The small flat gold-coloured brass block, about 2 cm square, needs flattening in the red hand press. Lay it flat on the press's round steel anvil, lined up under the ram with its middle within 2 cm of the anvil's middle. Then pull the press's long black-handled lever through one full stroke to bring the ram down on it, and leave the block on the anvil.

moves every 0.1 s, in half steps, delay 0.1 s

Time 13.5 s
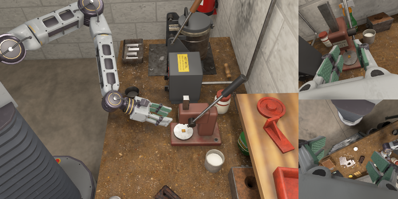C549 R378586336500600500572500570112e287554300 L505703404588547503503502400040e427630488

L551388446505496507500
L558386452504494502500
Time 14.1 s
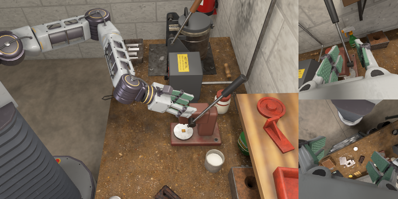C549 R378586336500600500571500570112e287553300 L525669391584552513510508401045e435640477

L584442526507484495500
L575472533507486495500
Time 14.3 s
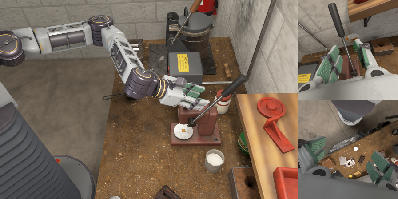C549 R378586336500600500572500570112e287553300 L535661392584551519516510402045e439643471

L557496529505490495500
L538506521503494494500
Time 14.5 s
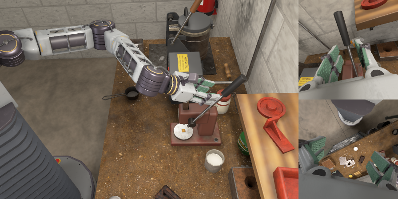C549 R378586336500600500572500570112e287553300 L543660395583550524521512403045e441645466

L517506510502496496500
hold
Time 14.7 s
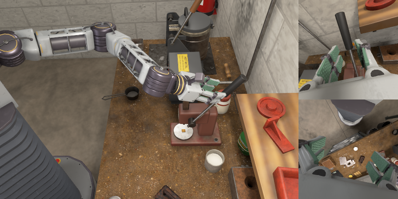C549 R378586336500600500572500570112e287553300 L547661397583549526523513403045e441646464

hold
hold
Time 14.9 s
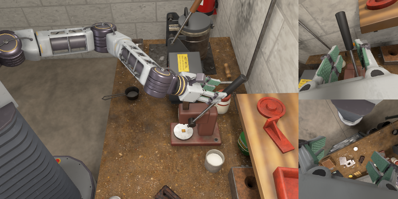C549 R378586336500600500572500570112e287553300 L547661397583549527523513404045e442647464

L506506501500500498500
L518514502
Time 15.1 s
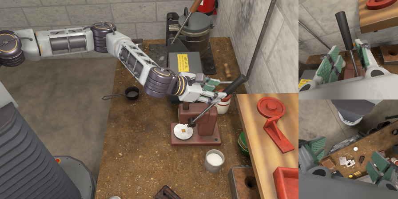C549 R378586336500600500572500570112e287553300 L547661397583548527523513404045e441647464

L530520503
L535520508500502498494
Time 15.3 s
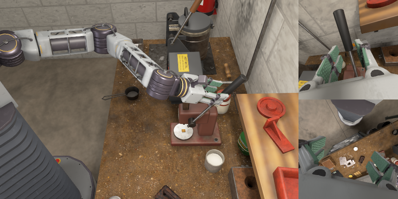C549 R378586336500600500572500570112e287553300 L550664397584548527524513404045e442647463

L529516507
L517508506500500500479
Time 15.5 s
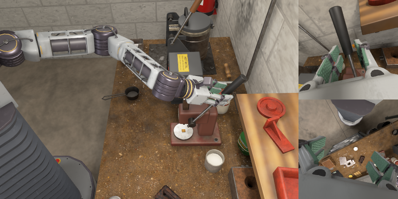C549 R378586336500600500571500570112e287553300 L554666398584548527523513404038e442648461

L506500503
hold
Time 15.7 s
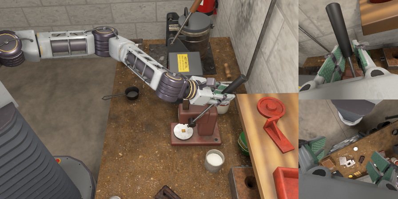C549 R378586336500600500572500570112e287553300 L556667399583548527524513404025e442649460

hold
hold
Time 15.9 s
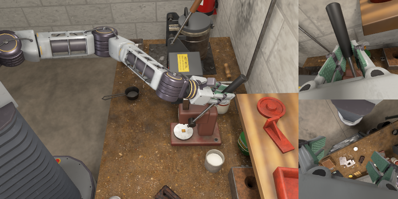C549 R378586336500600500572500570112e287553300 L556667399584548527523514404025e443649460

L492494501500498496500
L484490500501494490500
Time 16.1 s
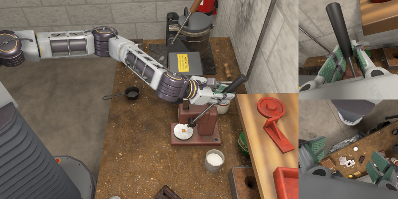C549 R378586336500600500572500570112e287553300 L556667399584548527523514404025e443649460

L464480502506484481500
L439470501510474469500
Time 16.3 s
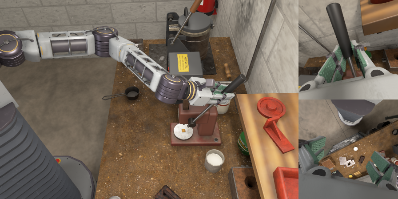C549 R379586336500600500572500570112e287554300 L555667399585543530526514404025e442649460

L419468501509466459500
L411472502507462455500
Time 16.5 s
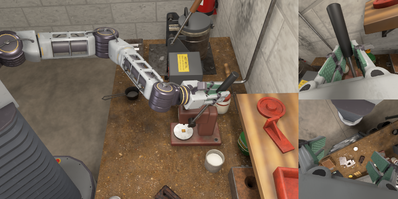C549 R378586336500600500572500570112e287553300 L549664399587531540537515408026e442650460

L411480504505460454500
L415488506501460456500
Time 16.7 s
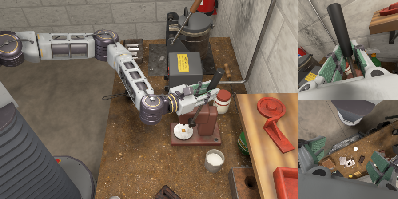C549 R378586336500600500572500570112e286553300 L540661398584514552551510414025e442652458

L425494507499464460500
L437498507496470465500
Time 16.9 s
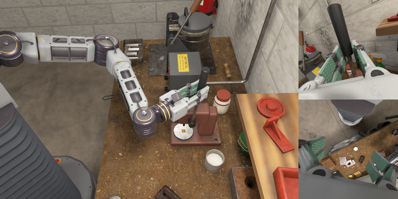C549 R378586335500600500572500570112e287553300 L532660398578500562562502422026e443656455

L453496505495478475500e496542463
L467498508494484483500e484566466
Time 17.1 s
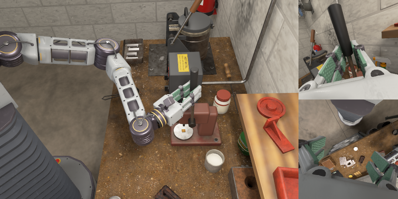C549 R378586336500600500571500570112e287553300 L526660398572491568568494427026e443658451

L471498511494484485500e476578465
L466500512494484483500e470578460
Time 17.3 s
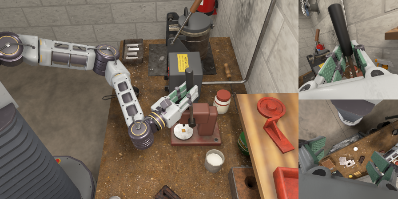C549 R378586336500600500571500570112e287554300 L524661398569489571571491430026e441664449

L460502511492480479500e463584451
L454504513491478475500e459584441
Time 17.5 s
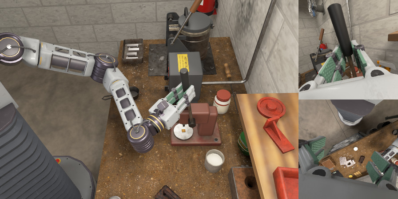C549 R378586336500600500572500570112e287554300 L521661398565485575573486433026e438672446

L448508514489476473500e453582434
L446512514488474468500e448576427
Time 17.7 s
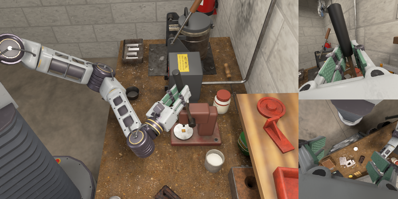C549 R378586335500600500572500570112e287554300 L516662398558481580577478439026e434681440

L442518513486472466500e445568417
L440524515482472464500e440560410
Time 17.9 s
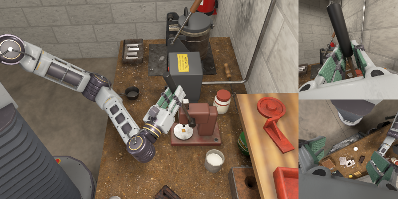C549 R378586335500600500572500570112e287554300 L511664398548478585578468447025e429689434

L440530515480472463500e438550406
L444534514480474463500e439538402
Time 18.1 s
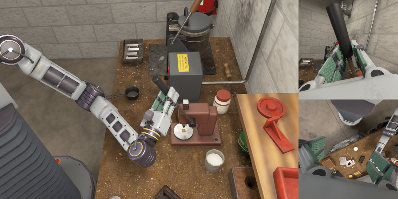C549 R378586336500600500571500570112e287553300 L505667398537477590578455456026e422695426

L448538512478476463500e441528402
L450540512476478461500e443516403
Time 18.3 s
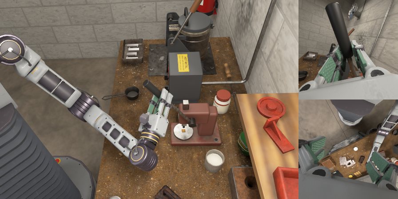C549 R378586336500600500571500570112e287553300 L500670398526478594575443466025e416700416

L452544511476478463500e447506405
L457548509476480463500e450496410
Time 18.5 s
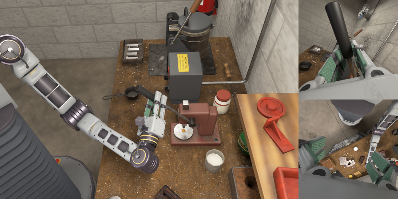C549 R378586336500600500571500570112e287554300 L495674399515483597569431477025e409702407

L459554509474482461500e454488412
L459560507471482458500e457480418
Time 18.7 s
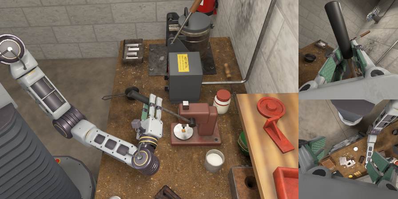C549 R378586336500600500571500570112e287554300 L490679399507489599561421487025e404702397

L463568506467482456500e464478427
L465576504463482453500e465478436
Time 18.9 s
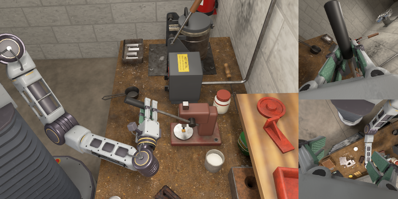C549 R377585336500600500572500570112e287554300 L486685399500499600549413499025e399701389

L471580503463486451500e469486456
L478578501463490451500
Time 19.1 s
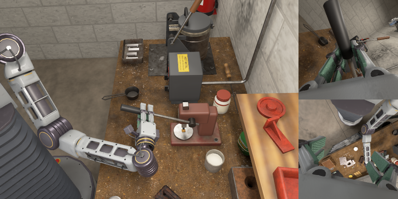C549 R377586336500600500571500570112e287554300 L482693400495512599534407513025e395699383

L486572500465492456500
L492562501468494462500
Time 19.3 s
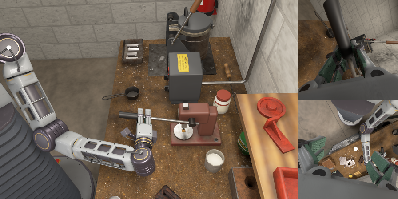C549 R378586336500600500571500570112e287554300 L480702400495525597517405525025e391699380

L496546500475498471500
L498532500482500478500
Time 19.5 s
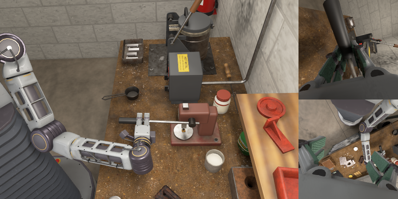C549 R378586336500600500572500570112e287554300 L480708400497535594506407535025e388699380

L498516500489500487500
hold
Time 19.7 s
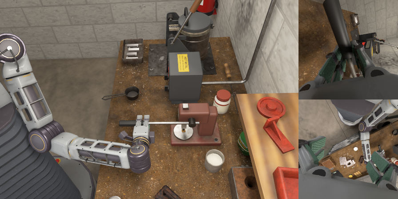C549 R378586336500600500572500570112e287554300 L480711400499540592500408540025e386700379

hold
L498498500
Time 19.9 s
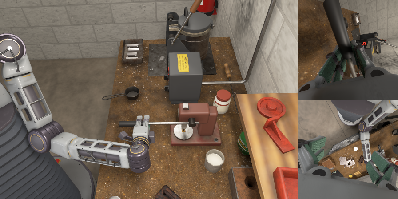C549 R378586336500600500572500570112e287554300 L480711400500541591499409541025e386700379

hold
L498502500498500496500
L498506500499500494500
L498506500499500492500
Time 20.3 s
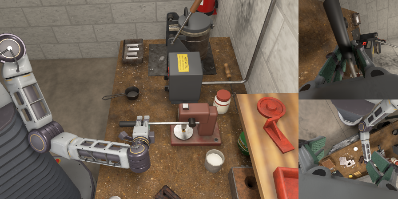C549 R378586336500600500572500570112e287554300 L480712400500541591499409541025e386700379

L498506500
L498506500501500492500
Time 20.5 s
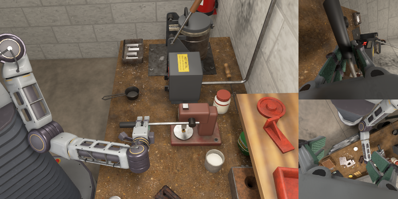C549 R378586336500600500572500570112e287554300 L480713400501541591497409541025e385701380

L498508500501500492500e505506513
L500512500499498492500e505506513
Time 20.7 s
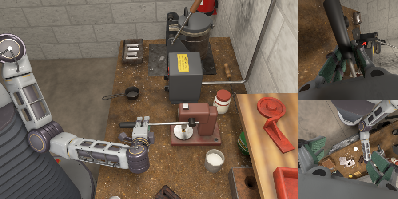C549 R378586336500600500572500570112e287554300 L480713400502541591496409541025e385701380

L500516500499498492500
L500518500499500492500
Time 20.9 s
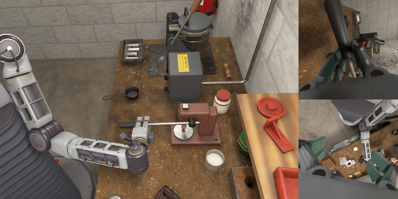C549 R377585336500600500571500570112e287553300 L480713400502541591494409541025e385702381

L500522500499500492500
L500526500499500492500
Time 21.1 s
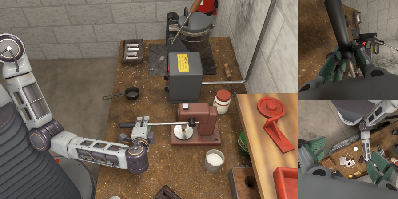C549 R377585336500600500571500570112e287554300 L480713400503540591492409540026e385702381

L500530500499500492500
L500534500
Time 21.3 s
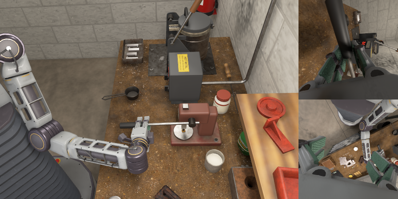C549 R377585336500600500571500570112e288554300 L480713400504540592490409540026e385702382

L502500502500500502505
hold
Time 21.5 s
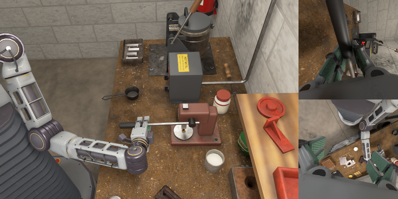C549 R377585336500600500571500570112e288554300 L480713400504540592489409540027e385702382

hold
L502502500
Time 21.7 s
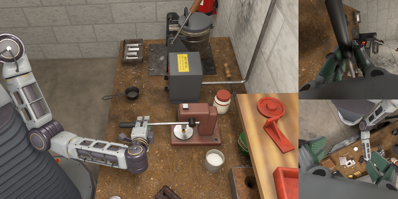C549 R378586335500600500572500570112e288554300 L480713400504540592492409540026e385702382

hold
hold
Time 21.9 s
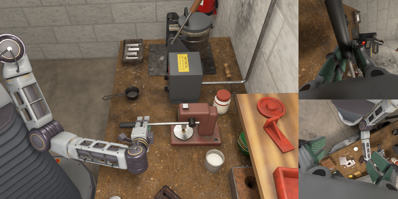C549 R378586335500600500572500570112e288554300 L480713400504540592492409540026e385702382

L502486500503498512500
L500464500509498527500
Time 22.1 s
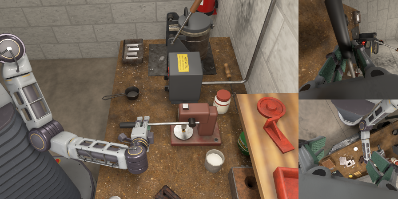C549 R377585336500600500571500570112e288554300 L480713400504540592492409540026e385702382

L502440500522498537500e539478492
L508424501533502542500e536472482
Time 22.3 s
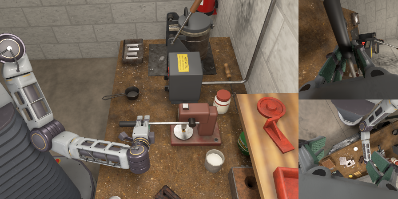C549 R378586336500600500572500570112e287554300 L480710400499538593501407538025e387701381

L514416502537506545500e532476486
L520414500537510545500
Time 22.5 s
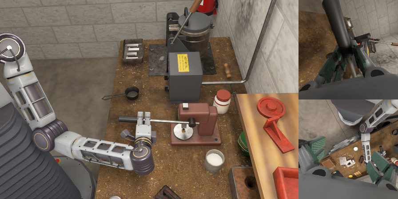C549 R378586336500600500572500570112e287553300 L481703400495527596516405527025e390698380

L526418501537512545500
L532422502537514545500
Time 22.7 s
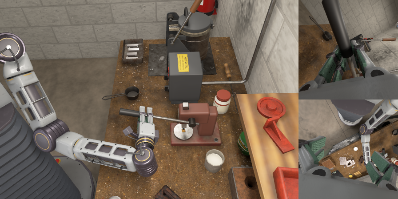C549 R378586336500600500572500570112e287554300 L483694400495513599533407514025e393697379

L538424502535518544500
L542428501533522544500
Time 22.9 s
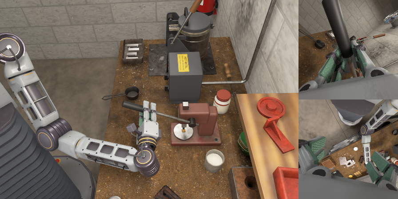C549 R378586336500600500572500570112e287554300 L487686400499500600549413501025e395697381

L548432502533526544500
L552436500531528544500
